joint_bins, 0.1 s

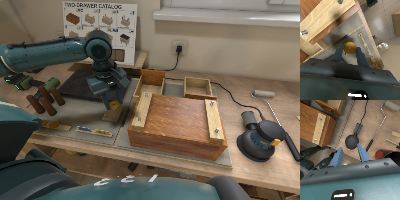R joints 105 49 -89 88 103 -85 -11, 534 -225 312, 18 24 -95, 79 -61 0, 44. L joints 79 74 -78 125 89 -93 -69, 356 304 181, 0 0 -100, -87 50 0, 39. Torso joints 492. Base. Head 26 45. Camera 102 36 542, 63 31 -71, 44 -90 0

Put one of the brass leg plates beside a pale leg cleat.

128 128 128 128 128 128 128 103 130 112 129 121 128 124 138 66 128 128 128 128 128 128
